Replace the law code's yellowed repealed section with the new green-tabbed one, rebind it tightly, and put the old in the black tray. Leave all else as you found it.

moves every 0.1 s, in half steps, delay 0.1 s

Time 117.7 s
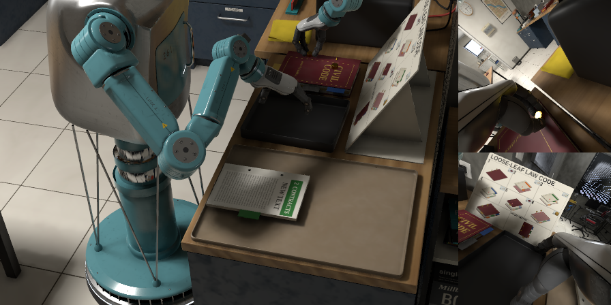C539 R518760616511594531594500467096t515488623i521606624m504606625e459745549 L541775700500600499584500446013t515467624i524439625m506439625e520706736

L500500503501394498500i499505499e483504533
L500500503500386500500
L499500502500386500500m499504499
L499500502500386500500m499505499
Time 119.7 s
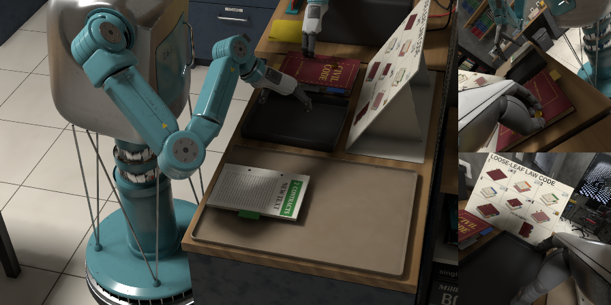C539 R518761616511594531594500467096t515488623i521606624m504606625e459745549 L541775700501600500527500596013t515467624i524438625m506439625e496705766

L501500498502614501500
L501500498502614501500i500501500e569506422
L501500498502614501500t499499499
L501498498500614500500
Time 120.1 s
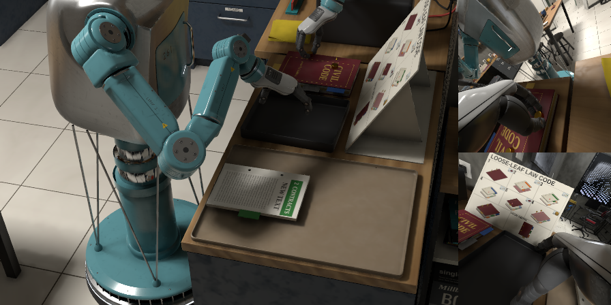C539 R518760616511594531594500467096t515488623i521606624m504606625e459745549 L541775700500600499590500544014t516467624i524439625m506438625e511708751

L501500498501614498500e539496438
L501500498501614498500t500502501i500498501m500499501
L500500497503614500500t500497500i500501500m500501500
L500500497503572500500t501491498i499504499m500504499e515480473
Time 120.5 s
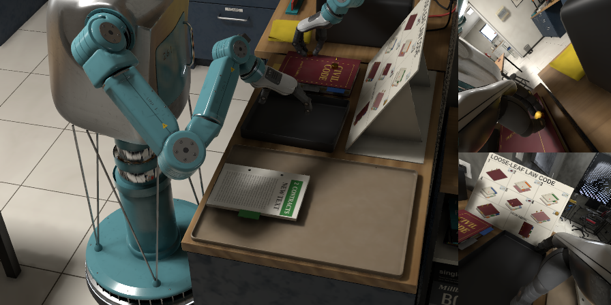C539 R518761616511594531594500467096t515488623i521606624m504606625e459745549 L541774700500600499593500463016t515468624i524438625m506438625e519707738

L500500500501484498500t501486496i499507498m500507497
L500500503501414498500e489496522
L500500503500390500500i499507498
L499500502500386500500t502488496
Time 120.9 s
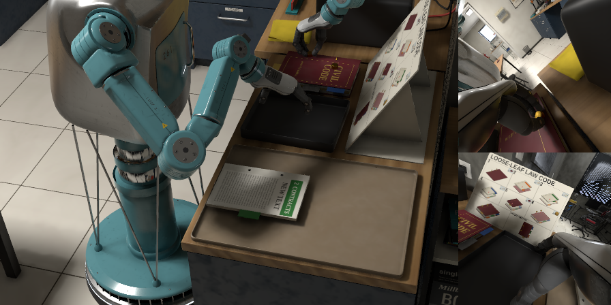C539 R518760616511594531594500467096t515488623i521606624m504606625e459745549 L542774700500600500598500481010t514465623i524440625m506440624e519705737

L499500502500384500500
L499500502500386500500t503488496
L499500502500386500500
L499500502500386500500e434488575
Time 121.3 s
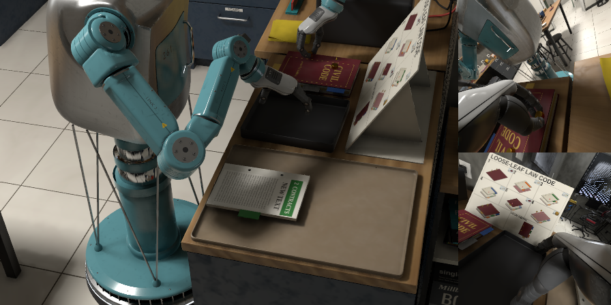C539 R518761616511594531594500467096t515488623i521606624m504606625e458745549 L542775700500600501580500560010t514465623i524440625m506440624e511707750

L497500500498386499500
L497500500498388499500
L497500500498394499500
L498500499498418499500t502492498i499504499m500503499
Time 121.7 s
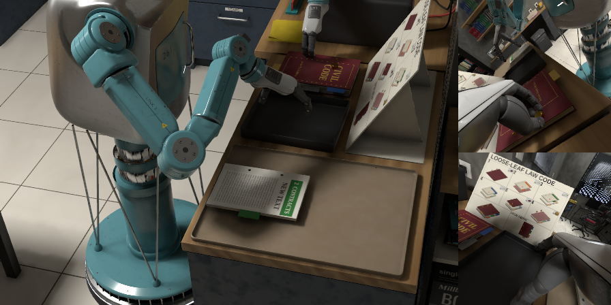C539 R518760616511594531594500467096t515488623i521606624m504606625e459745549 L541774700500600501510499600010t514465623i524440625m506440624e497704765

L498500499498490499500t501498500i500501500m500501500
L501500498499560502500t500501500i500499500m500499500
L501502498499596502500t500501500i500499500m500499500e567508452
L501500498500608500500i500499500
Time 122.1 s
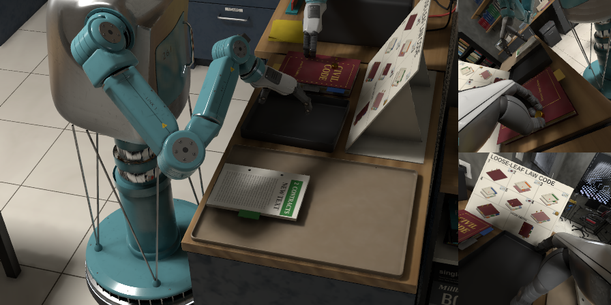C539 R518761616511594531594500467096t515488623i521606624m504606625e459745549 L541775700500600500516500599013t515467624i524439625m506440624e494704767

L501498498500614500500m500499500
L501500498500614500500
L501500498500614500500e562504424
L501500498503614500500
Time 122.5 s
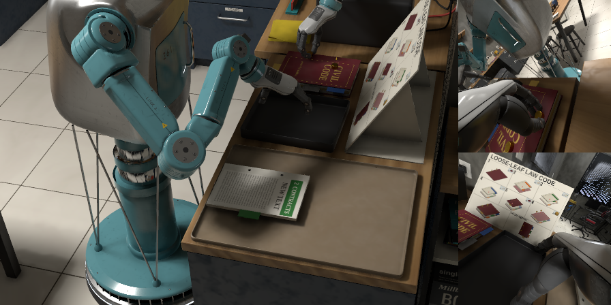C539 R518761616511594531594500467096t515488623i521606624m504606625e459745549 L541775700500600499583500555014t515467624i524438625m506438624e509707753

L501500498503614500500t499499499
L501500498503614500500t500501500i500502500m500500501e533494442
L501500498501614498500t501499500i499501500m500499501
L500498500501608498500t501494499i499503499m500501500
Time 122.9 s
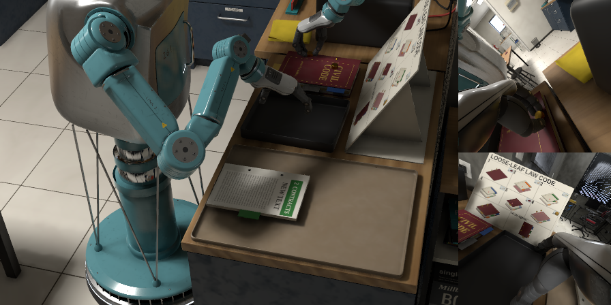C539 R518761616511594531594500467096t515488623i521606624m504606625e458745549 L541774700500600499597500475014t515468624i524439625m506438625e518706739

L500500500501538498500t501489497i499505498m500504498
L502500501501450498500t501487496i499506498m500505498e495500512
L500500503500400500500i499506498m500504498
L500500503500388500500t501490497
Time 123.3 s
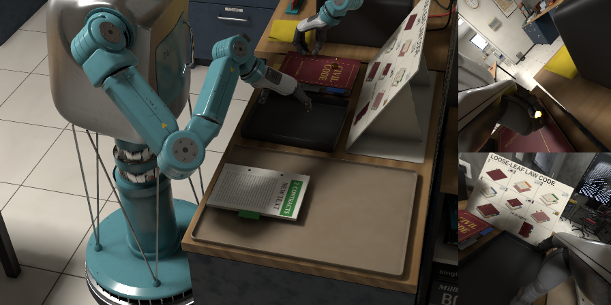C539 R518761616511594531594500467096t515488623i521606624m504606625e458745549 L542774700500600500595500469010t514465623i524440625m506440624e519706736

L499500502500384500500t502489496i499506498e468502557
L499500502500384500500t502489497
L499500502500386500500t503488497m500504499
L499500502500386500500
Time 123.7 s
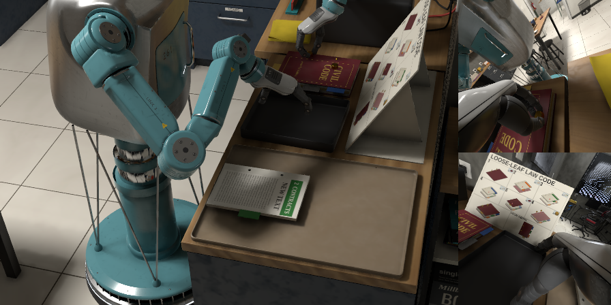C539 R518761616511594531594500467096t515488623i521606624m504606625e459745549 L542774700500600500586500551010t514465623i524440625m506440624e513707748

L498500499500386500500e431486573
L498500499498388499500
L498500499498392499500
L497502500498398499500
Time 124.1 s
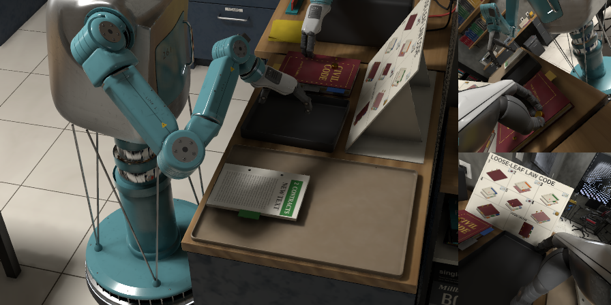C539 R518760616511594531594500467096t515488623i521606624m504606625e458745549 L541774700500600501521499598010t515465624i524440625m506440624e499704763

Lt501494498i499503499m500502499
L500500500499522502500t500501500i500500501m500501500
L503502500499580502500i500499500m500499500
L501502498499604502500t500502500i500499500m500499500e571510447
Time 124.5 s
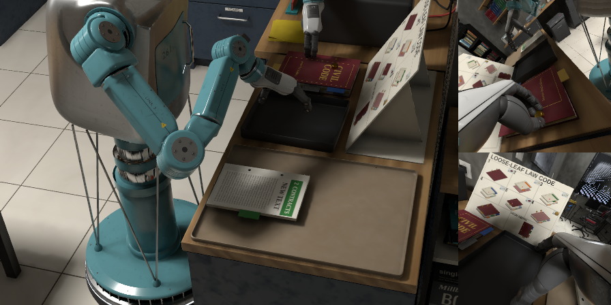C539 R518760616511594531594500467096t515488623i521606624m504606625e458745549 L541774700500600501504499600012t515466624i524439626m506439625e492703768

L501500498500612500500i500499499m500498500
L501498498500614500500
L501498498500614500500
L501498498502614501500m500501500e560502422
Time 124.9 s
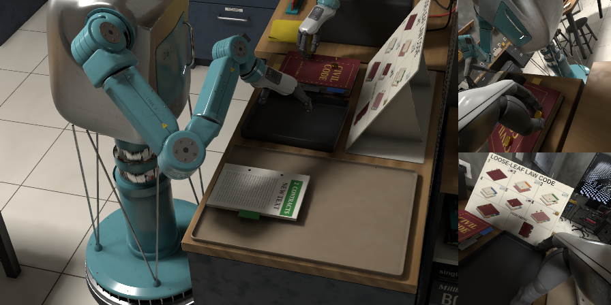C539 R518760616511594531594500467096t515488623i521606624m504606625e459745549 L541775700500600499576500565015t515468624i524438625m506438625e507706756

L501500498503614500500
L503500497503612500500
L501500498503612500500i500502501m500502501e531492445
L501498498501614498500t500497499i499499500m500501500
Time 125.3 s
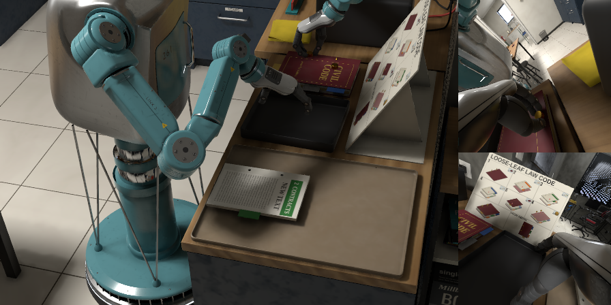C539 R518760616511594531594500467096t515488623i521606624m504606625e459745549 L541775700500600499599500488015t515468624i524438625m506439625e517707741

L501498498501600498500t501492498i499502499m500503499
L501500498502558501500t501487496i499504498m500505497
L502500501i499505499
Lt500492498i499504499m500504498
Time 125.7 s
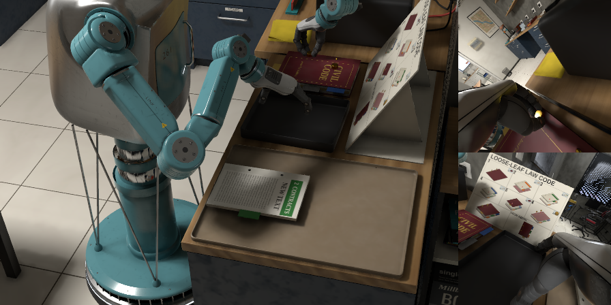C539 R518761616511594531594500467096t515488623i521606624m504606625e458745549 L541775699499600500576500436011t516465623i523439624m506440624e520706734

Lt500493498
L500500503501486498500t500490497
L500500503501444498500i500505498m500505498e495498512
L500500503498406499500t500489497
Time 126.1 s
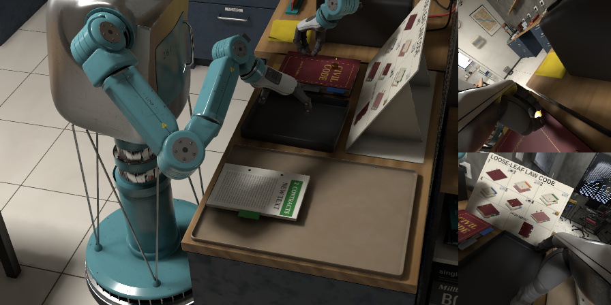C539 R518761616511594531594500467096t515488623i521606624m504606625e458745549 L541775699500600500582500442011t515465623i523439625m506440624e520706734

L500500503498388499500t501489497i500505499
L499498502500386500500i499504499
L499498502500384500500e467500558
L499500502500384500500t503488496
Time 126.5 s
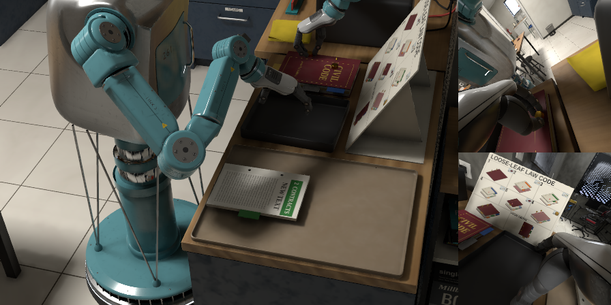C539 R518760616511594531594500467096t515488623i521606624m504606625e459745549 L542774700501600501598499518010t513465624i524440624m507440624e516707742

L499500502500384500500
L499500502497384500500
L499498502497386500500e428484573
L497498500498388499500
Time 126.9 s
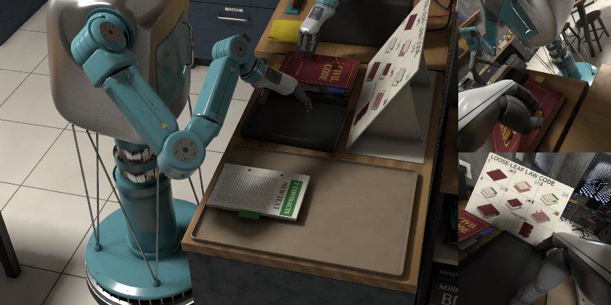C539 R518760616511594531594500467096t515488623i521606624m504606625e458745549 L541775700500600501552499585010t514465623i524440624m507439625e505706757

L498500499498392499500t503488497i499505499m499507498
L498500499497404500500t503490497i499504499m499506498
L500498500497472500500t501496499i500502499m500502499
L500500500499550502500t499500500i500499500m501499500
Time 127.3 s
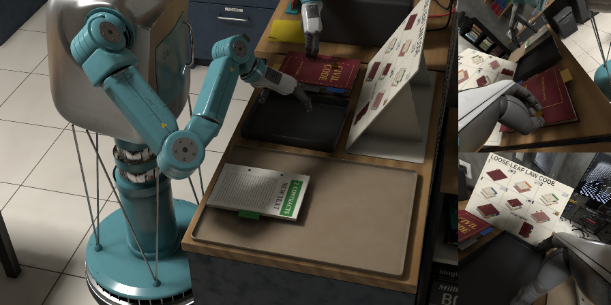C539 R518760616511594531594500467096t515488623i521606624m504606625e458745549 L541774700500600501485499599010t515465624i524439625m506440625e491703769

L501500498499592502500t499501500i500499500m501498500
L501500498499608502500t499501500i500499500e572510443
L501500498500612500500
L501498498500614500500
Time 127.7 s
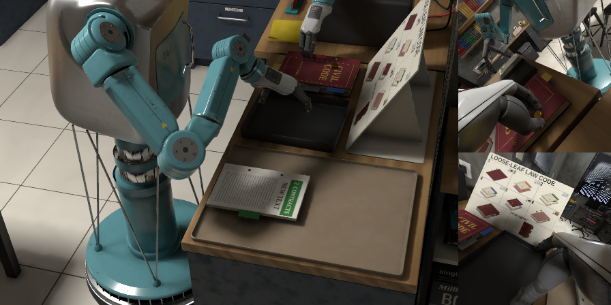C539 R518761616511594531594500467096t515488623i521606624m504606625e459745549 L541774700500600500550500586014t514467624i524438625m507437625e501705762

L501500498500614500500t500500499i500501499e564504423
L501500498500614500500i500502500
L501498498503614500500t500499499
L501500498503614500500t501502500i500497501m499500500e536496439
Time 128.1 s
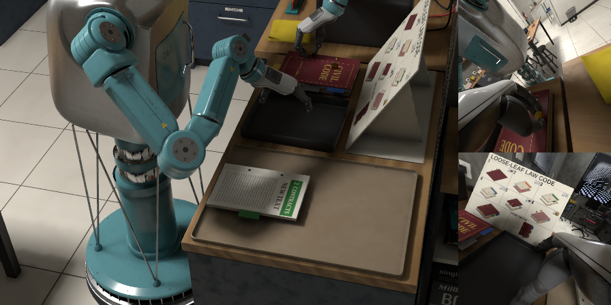C539 R518760616511594531594500467096t515488623i521606624m504606625e459745549 L541774700500600499598500520015t514468623i524439624m507437625e514707746

L501500498501612498500t501503501i500502501m499503500
L500498497501612498500t501497500i500501500m499502500
L500500500503556500500t501491498i499505499m500504499
L503500500503466500500t501485496i499506498m500506498e499498504
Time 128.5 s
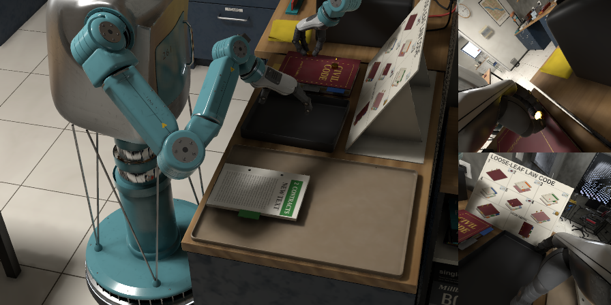C539 R518760616511594531594500467096t515488623i521606624m504606625e458745549 L541774700500600500583500445013t515468624i524439625m506439625e520706736

L502500501500406500500t501488496
L500500503500388500500t502488497i499506498m500506498
L500500503500384500500e465502557
L499500502500384500500
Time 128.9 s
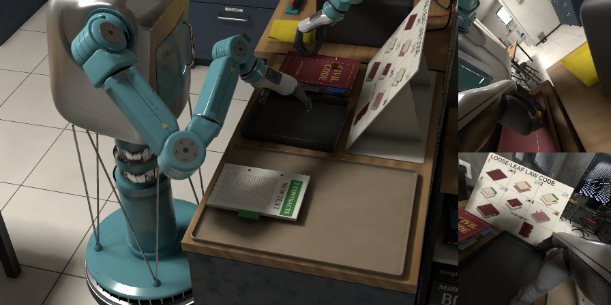C539 R518760616511594531594500467096t515488623i521606624m504606625e459745549 L541774700500600500600500506010t515465624i524441625m506440625e517707740

L499500502500384500500
L499502502500386500500e438492576
L499500502500386500500
L499500502498384499500t502490497i499505499
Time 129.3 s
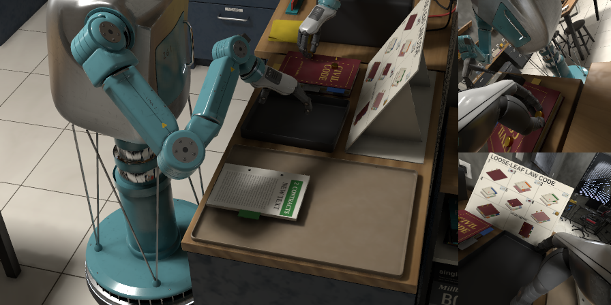C539 R518760616511594531594500467096t515488623i521606624m504606625e458745549 L541774700500600501562499578010t515465624i524441625m506440625e508706755

L499500502498388499500t502491497
L499500502498394499500
L499502502498430499500t501495499i499503499m500503499
L500502500498506499500t500499500i500501500m500501500
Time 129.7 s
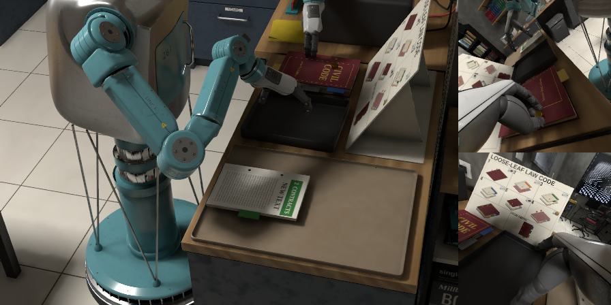C539 R518760616511594531594500467096t515488623i521606624m504606625e458745549 L541774700500600501490499600010t515465624i524440625m506440625e492704768

L500502500499570502500t500501500i500499500m500499500e547502469
L502502501499600502500t500501500i500499500m500499500
L503500500500610500500t500502500i500498500m500498500
L498500499500612500500m500498500
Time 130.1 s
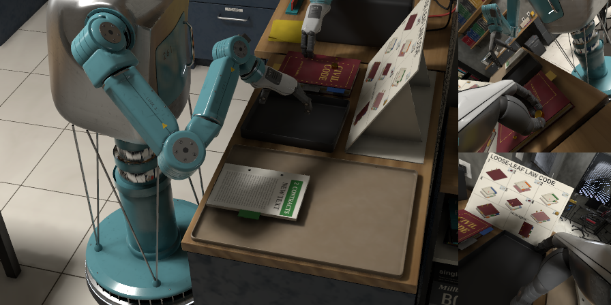C539 R518761616511594531594500467096t515488623i521606624m504606625e459745549 L541774700500600500539500592014t515467624i524438626m506439625e499704764

L501500498500614500500
L501500498502614501500e563504422
L501498498502614501500
L501498498501612498500
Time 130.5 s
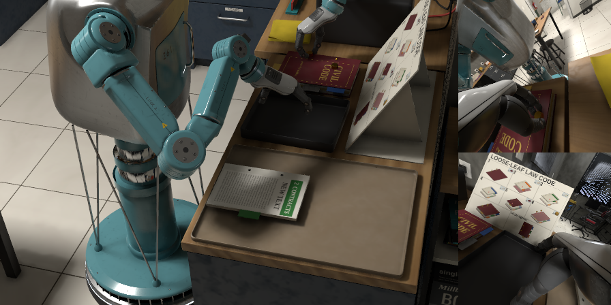C539 R518761616511594531594500467096t515488623i521606624m504606625e459745549 L541774700500600499595500532016t515468624i524437626m506437625e512707748

L501500498501612498500t500498500i500503500m500503500e531492445
L501500498501614498500i499503499m500502499
L501498498501598498500t500492498i499505498m500504498
L501500498501520498500t501488496i499506498m500505498
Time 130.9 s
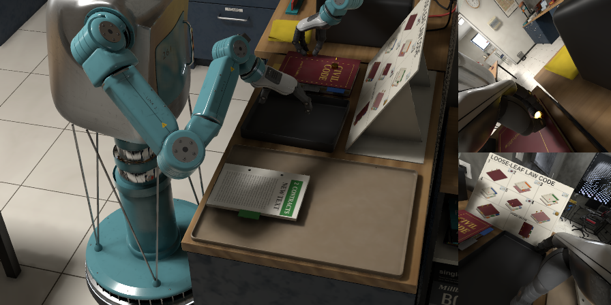C539 R518760616511594531594500467096t515488623i521606624m504606625e458744549 L541774700500600499588500453013t515468624i524440625m506439625e519706737

L500500500501438498500t501486495m500505498e494502513
L499500502500396500500t500488496i499506498
L499500502500386500500m499506498
L500500500500386500500e467502558
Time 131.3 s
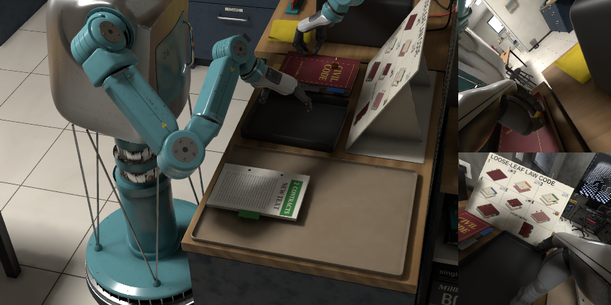C539 R518760616511594531594500467096t515488623i521606624m504606625e458745549 L541774700500600500600500494010t515465623i524441625m507439625e518706739

L500500500500388500500
L500500500500388500500
L500500500498386499500e437490575
L500500500498386499500
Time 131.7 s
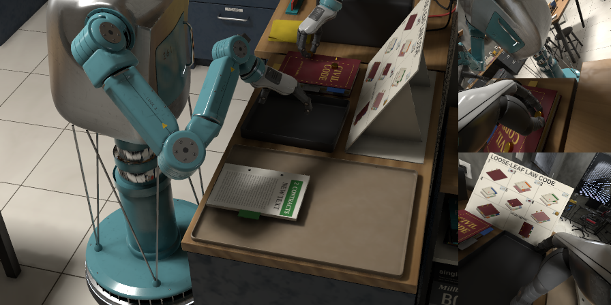C539 R518760616511594531594500467096t515488623i521606624m504606625e459745549 L541774700500600501571500570010t515465623i524441625m506440625e509707753

L500500500500388500500
L500500500500394500500
L502500501500400497500
L500500500498430499500
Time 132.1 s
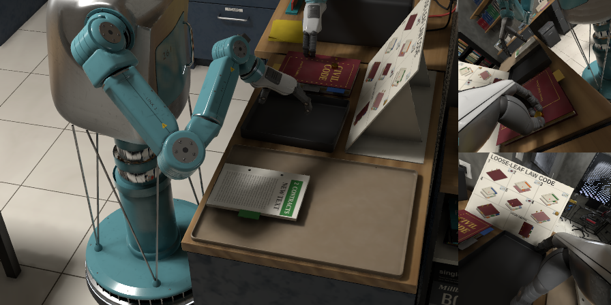C539 R518760616511594531594500467096t515488623i521606624m504606625e459745549 L541774700500600501498499600010t515465623i524441625m506440625e494704767

L501500498497470500500
hold
hold
L502500501501540498500t501490497i499505499m500504498
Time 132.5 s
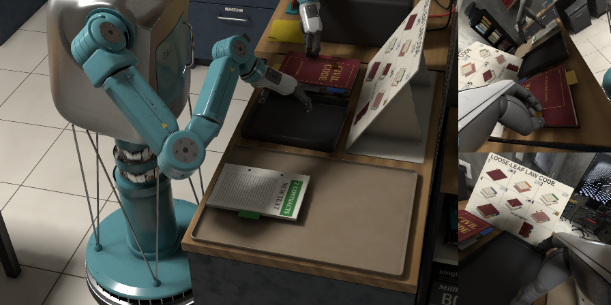C539 R518761616511594531594500467096t515488623i521606624m504606625e459745549 L541774700500600500476500597010t515465623i524441625m506440625e489703770

L503500503501580498500t501495498i499502499m500502499
L503502500500602500500t500501500i500500499m500500499e571508450
L503502500499610502500t499502500i500500499m500499500
L503500500500616500500i500499500m500498500
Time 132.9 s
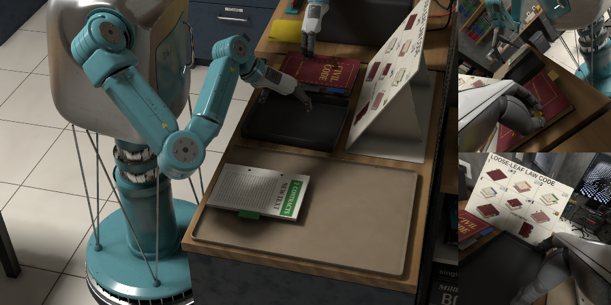C539 R518760616511594531594500467096t515488623i521606624m504606625e459745549 L541774700501600500532500595012t516466624i524440624m506439624e497704765

L501500498502616501500t499501500
L501500498502614501500e566506422
L501500498502614501500i500501500
L501498498502616501500
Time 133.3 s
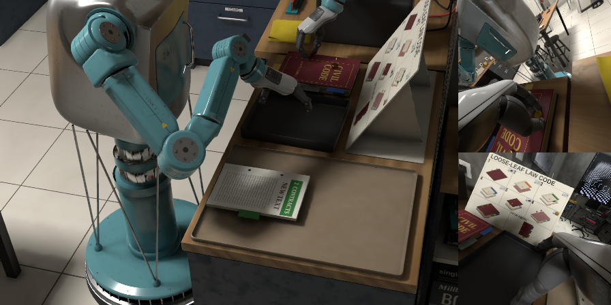C539 R518761616511594531594500467096t515488623i521606624m504606625e459745549 L542774700501600499592500539014t515467624i524438625m506438624e512707750

L500500500502616501500t500501501i500499501m501499501e536494439
L500500500503614500500
L500498497501612498500t500495499i499502499m500502499
L500498497502548501500t501488497i499507498m500506498
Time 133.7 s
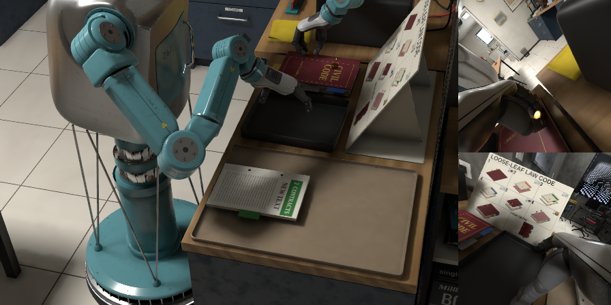C539 R518760616511594531594500467096t515488623i521606624m504606625e458745549 L542774700500600500591500458016t515468624i524437626m506437625e519706737

L500500500502458501500t501486496i499508498m500507498e496500507
L500500503500402500500
L500500503501388498500t501488496
L499500502500386500500m499506498e469502555
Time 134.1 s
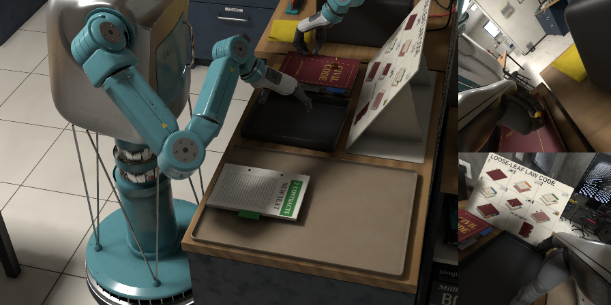C539 R518761616511594531594500467096t515488623i521606624m504606625e458745549 L542774700500600500599500488010t515465624i524441625m507439625e519706738

L499500502500386500500t502488496
L499500502500386500500
L500500500498386499500
L500500500498386499500e434486572
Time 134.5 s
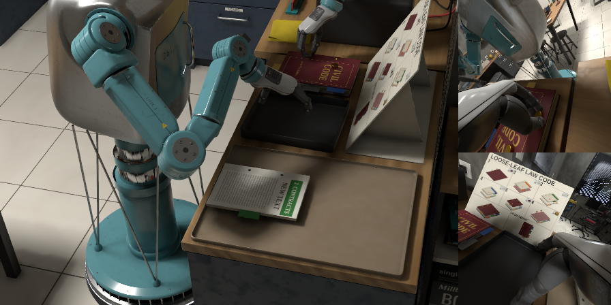C539 R518760616511594531594500467096t515488623i521606624m504606625e459745549 L541774700500600501575499566010t515465624i524440625m506440625e510707751

L500500500500388500500
L500500500500392500500t502489497m500505498
L500502500498396499500
L500500500498436499500t501494498i499503499m500502499
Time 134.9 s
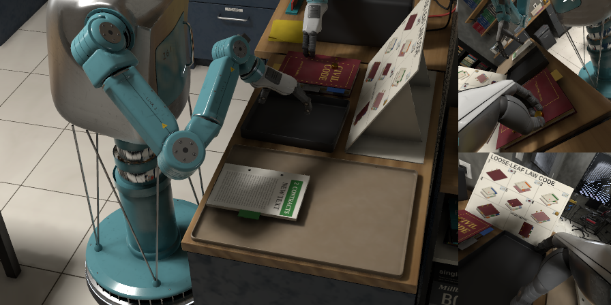C539 R518760616511594531594500467096t515488623i521606624m504606625e459745549 L541774700500600501504499600010t515465624i524440625m506440625e496704766

L500500500497514500500t500499500i500501500m500501500
L503502500499576502500t500501500i500499500m500499500
L503502500499604502500t499502500i500499500m500499500e571510447
L501500498500612500500i500499500m500498500
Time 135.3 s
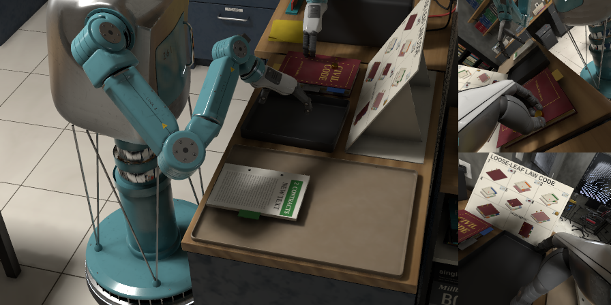C539 R518761616511594531594500467096t515488623i521606624m504606625e459745549 L541774700500600500521500598013t516466624i524439626m506439625e495704766

L501498498500614500500
L501500498500614500500m500499500
L501500498502614501500e560502422
L500500497502612501500
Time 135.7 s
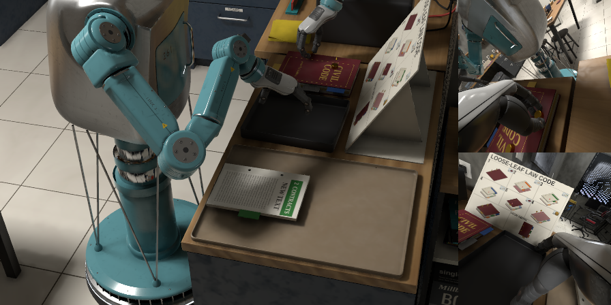C539 R518760616511594531594500467096t515488623i521606624m504606625e459745549 L542774700501600499587500550015t515467624i524438626m506437625e510707752

L501498498502612501500m500501500
L500500500503614500500t500499500i499503499m501503500e534494445
L501500498501614498500t501498500m501501500
L500500497501592498500t501492498i499505499m500502499
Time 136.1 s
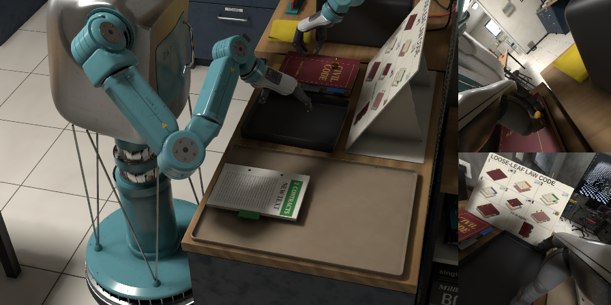C539 R518761616511594531594500467096t515488623i521606624m504606625e458745549 L542774700500600499595500469014t515467624i524439625m506438625e518706739

L500498500503512500500t501487496i499506498m500505497
L500500500502432501500e491502514
L500500503500392500500t500490497m500504498
L499500502500386500500t501489497i499506499m499505499
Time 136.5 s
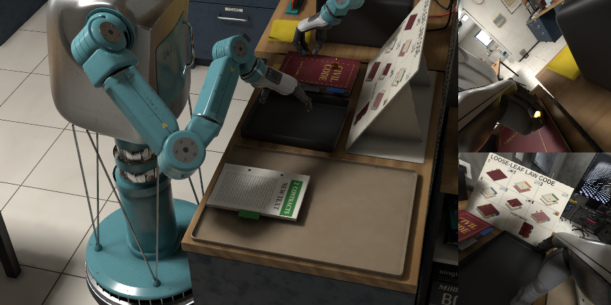C539 R518760616511594531594500467096t515488623i521606624m504606625e458745549 L542774700500600500597500475010t515465624i524441625m507439624e519706737

L500500500500386500500t501488496i499506498m499506498e465502560
L500500500500388500500
L500500500500388500500t502490497i499505498m500505498
L500500500498388499500t501493498i499504499m500504499
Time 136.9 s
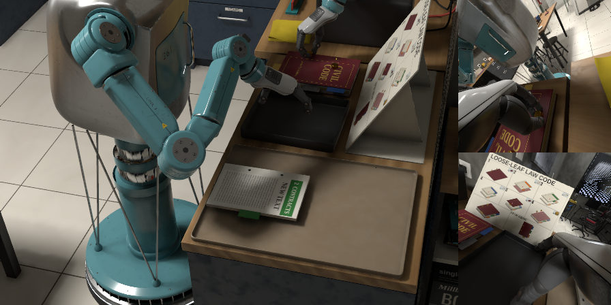C539 R518761616511594531594500467096t515488623i521606624m504606625e459745549 L542774700500600501583500556010t515465624i524441625m506439624e512707749

L500500500498388499500e428484573
L500500500500388500500
L500500500500392500500t501491497i499506498
L500500500498404499500i499505498
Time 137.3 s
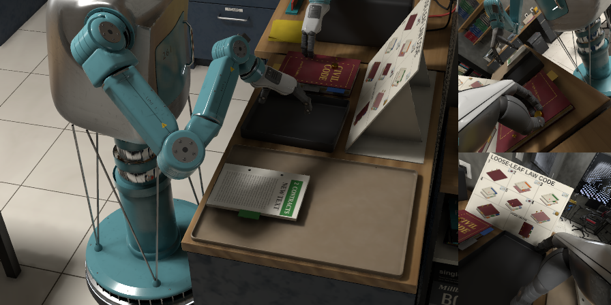C539 R518760616511594531594500467096t515488623i521606624m504606625e458745549 L541774700500600501515499599010t515465624i524440625m506439625e498704764

L501500498498466499500t500496499i499502499m500502499
L503500500498544499500t500501500i500499500m500499500
L503500500499592502500t500501500i500498500m500499500
L503500500499608502500t500502500i500498500m500498500e576510441
